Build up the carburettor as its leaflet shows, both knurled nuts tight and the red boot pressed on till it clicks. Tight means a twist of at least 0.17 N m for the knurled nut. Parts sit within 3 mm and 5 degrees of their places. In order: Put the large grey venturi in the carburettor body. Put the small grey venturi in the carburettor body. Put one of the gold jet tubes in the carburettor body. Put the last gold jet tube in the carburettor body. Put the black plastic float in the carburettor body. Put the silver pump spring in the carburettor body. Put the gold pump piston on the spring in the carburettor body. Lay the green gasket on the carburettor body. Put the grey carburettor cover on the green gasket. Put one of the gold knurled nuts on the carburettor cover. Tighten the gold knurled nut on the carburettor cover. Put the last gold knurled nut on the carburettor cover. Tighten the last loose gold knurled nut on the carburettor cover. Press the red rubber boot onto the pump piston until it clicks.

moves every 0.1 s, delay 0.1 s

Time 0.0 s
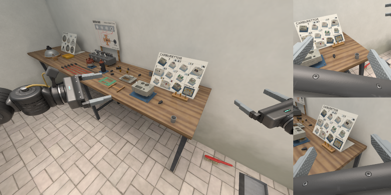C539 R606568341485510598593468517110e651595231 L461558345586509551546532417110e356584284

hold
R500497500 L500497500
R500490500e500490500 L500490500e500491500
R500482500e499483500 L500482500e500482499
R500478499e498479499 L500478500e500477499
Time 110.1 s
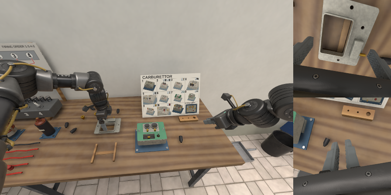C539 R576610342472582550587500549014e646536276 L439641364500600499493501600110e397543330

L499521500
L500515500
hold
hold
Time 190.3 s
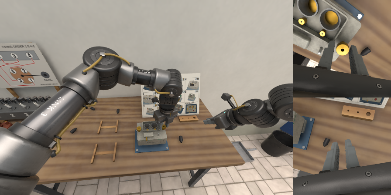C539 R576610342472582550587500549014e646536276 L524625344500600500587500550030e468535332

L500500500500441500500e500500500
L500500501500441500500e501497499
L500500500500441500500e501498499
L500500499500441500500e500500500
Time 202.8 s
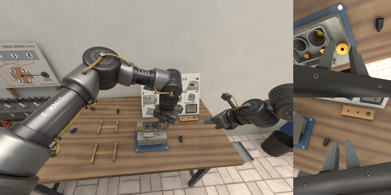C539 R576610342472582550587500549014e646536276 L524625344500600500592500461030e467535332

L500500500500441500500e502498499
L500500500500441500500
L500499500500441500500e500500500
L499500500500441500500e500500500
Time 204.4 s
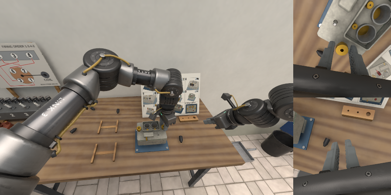C539 R576610342472582550587500549014e646536276 L524625344500600500460500592028e467536333

hold
L500500499500513500500
L500500499500534500500e502489497
L500500499500551500500
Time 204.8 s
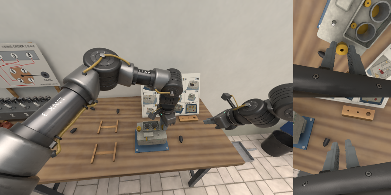C539 R576610342472582550587500549014e646536276 L524625344500600500471500596024e467536333

L500500499500558500500
L500500499500559500500
L500500499500559500500e506485494
L500500499500560500500
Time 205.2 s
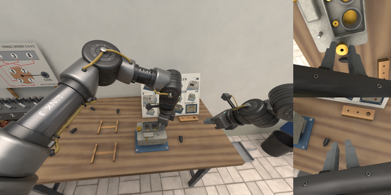C539 R576610342472582550587500549014e646536276 L524625344500600500547500588024e469531331

L500500498500560500500
L500500498500560500500
L499500498500559500500e504493496
L499500498500560500500e501499499
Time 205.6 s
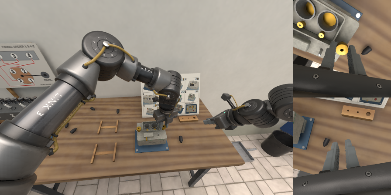C539 R576610342472582550587500549014e646536276 L524626344500600500597500525024e471525328

L499500498500559501500e500501500
L499500498500559501500e501501500
L498500498500559500500e499501501
L498500498499559500500e500500500
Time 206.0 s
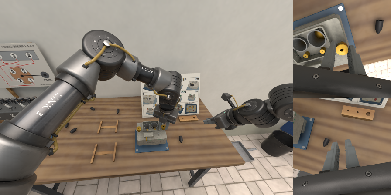C539 R576610342472582550587500549014e646536276 L524625344500600501584500446024e471525328

L498500498499559501500e501499499
L498500498500559501500e501501500
L498500499500559500500e499501501
L499500499500559500500e500500500
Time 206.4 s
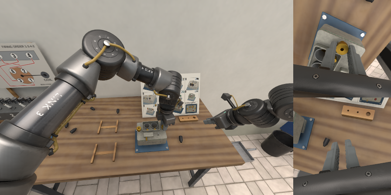C539 R576610342472582550587500549014e646536276 L524625344500600501518501402024e471524328

L499500499500559500500e500500500
L499500499500560500500e501498499
L500500499499560500500e501498499
L500500498499549500500
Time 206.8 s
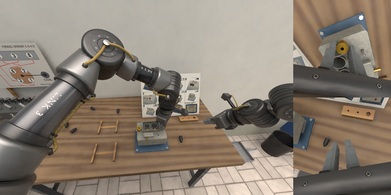C539 R576610342472582550587500549014e646536276 L524625344500600500440501420025e471524328

L500500498500525500500
L499500498500509500500
hold
hold
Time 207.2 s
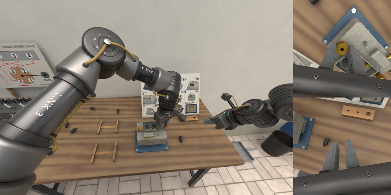C539 R576610342472582550587500549014e646536276 L524626344501600500418501443024e472523327

L499500499500500501515
L499500499500500501508
hold
hold
L499498500
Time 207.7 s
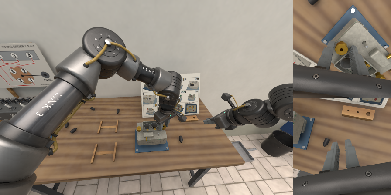C539 R576610342472582550587500549014e646536276 L524626344500600500417500444032e472523327

L499490500500498500500
L495482500499497499510
L483483499499492498500
L469489499499487497500
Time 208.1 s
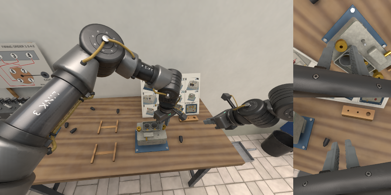C539 R576610342472582550587500549014e646536276 L523622344500600500419500442036e471521327

L456495500499483496500
L449498500498481495500
L446500499498480495500
L446500498498480496500
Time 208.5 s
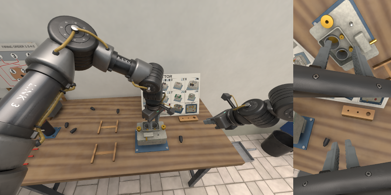C539 R576610342472582550587500549014e646536276 L508619344506600499433503426042e451518331

L446499498499480496500
L446499499499480496500
L446500499498480496500
L445500499498480496500
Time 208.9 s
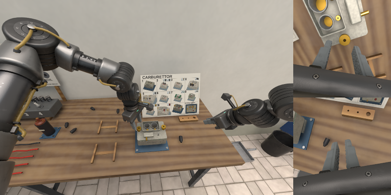C539 R576610342472582550587500549014e646536276 L486619344512599500456505410042e425519332

L445500499498480496500
L446499498498480496500
L446500497498480496500
L447500496499480496500
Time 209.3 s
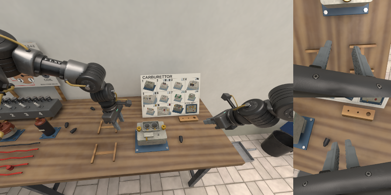C539 R576610342472582550587500549014e646536276 L464619343518598502484505401042e399522326

L447500495499480496500e440519466
L447499494499480495500e444520461
L447500493498481495500e447520457
L447500493499480496500e452524455
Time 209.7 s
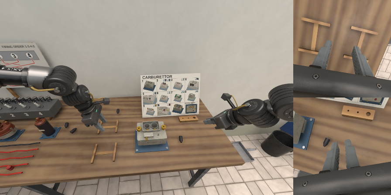C539 R576610342472582550587500549014e646536276 L443619341524597506512503401042e375528312

L448500491500480497500
L448500490501480497500
L449500489502480497500
L448500488503480497500
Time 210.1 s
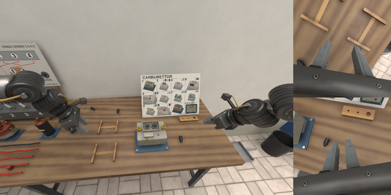C539 R576610342472582550587500549014e646536276 L422619338527595513539501408042e356538292

L449499486504480498500
L449499485504480498500
L450500485504480498500
L450500485504480498500
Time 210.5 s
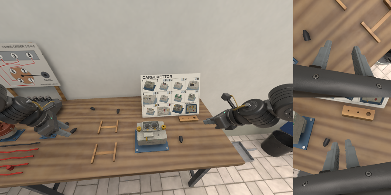C539 R576610342472582550587500549014e646536276 L401618333526593525563503422042e345550269

L450500483504480498500
L450500482504480498500e498521448
L450500481504480498500e501511450
L450500480503480499500e502498451
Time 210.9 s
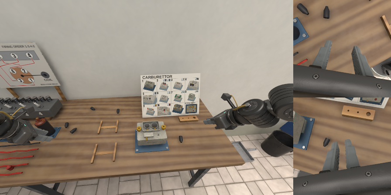C539 R576610342472582550587500549014e646536276 L381618326521591537582504443042e342562246

Re499496501 L451499480504480498500e503493452
L450499479504480498500e506492456
L450498480504480498500e508498460
L452500480504480499500e509506466
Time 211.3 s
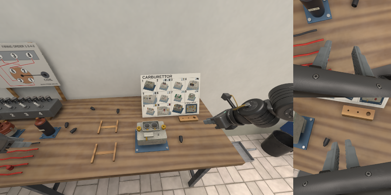C539 R576610342472582550587500549014e646535276 L360618318512588546595503468042e344561227

L457501483504480498500
L463503485504480498500
L469507488504482498500
L473512488503484499500
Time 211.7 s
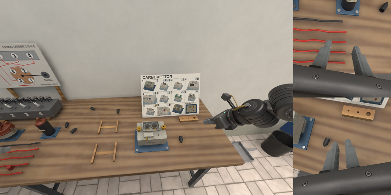C539 R576610342472582550587500549014e646535276 L343619311501585552600501496042e347563214

L474526489502488499500e507515487
L477537490502492500500e507519490
L484538493502495501500e506519494
L493529496501496501500e505515495
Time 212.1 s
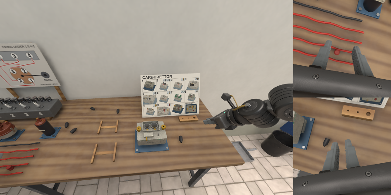C539 R576610342472582550587500549014e646535276 L332628306493584555599500513042e350568209

L499515499
hold
hold
L500500500
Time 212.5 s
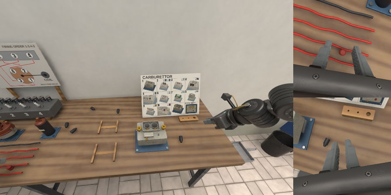C539 R576610342472582550587500549014e646535276 L330636306491583555599500517042e351572208

hold
L502505500
L505513501
L506520501
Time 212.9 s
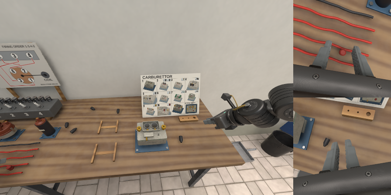C539 R576610342472582550587500549014e646535276 L331637306491583555599500517042e351572208

L505523501
L503522500
L501521499e503512501
L500515499
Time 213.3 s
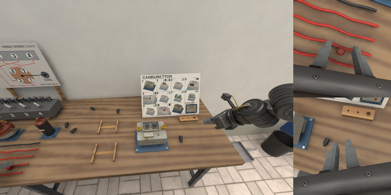C539 R576610342472582550587500549014e646535276 L332645306490583555599500517042e352575208

hold
hold
L501500500
L501500500500500500460
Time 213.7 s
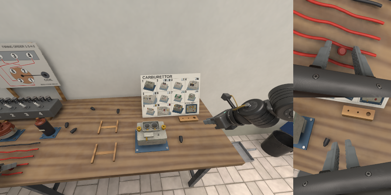C539 R576610342472582550587500549014e646535276 L332649306490583555599500517042e353578209

L500500500500500500460
L500500500500500500460
L500500500500500500464
hold
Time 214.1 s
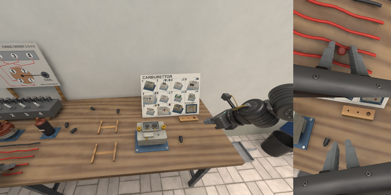C539 R576610342472582550587500549014e646535276 L333649306490583555599500517022e353578209

hold
L500494500
L500485500
L503473500500501500500
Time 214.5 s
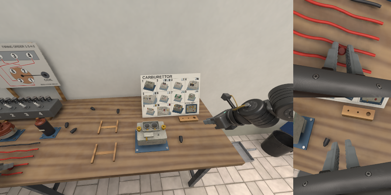C539 R576610342472582550587500549014e646535276 L333648306490583555599500517017e353578208

L508462501500503500500e497485498
L511460502500504500500e497485499
L512468502500504500500e497487501
L510481502500503499500e498492501
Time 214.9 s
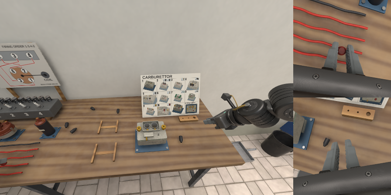C539 R576610342472582550587500549014e646535276 L336634306492583556599501513017e351572207

hold
L501498501500501500500
hold
hold
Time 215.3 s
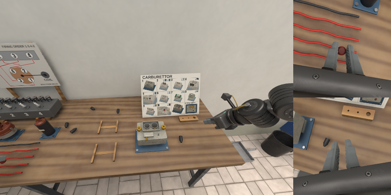C539 R576610342472582550587500549014e646535276 L338630307494583556599500511017e351570208

hold
hold
L501500500
L501501500
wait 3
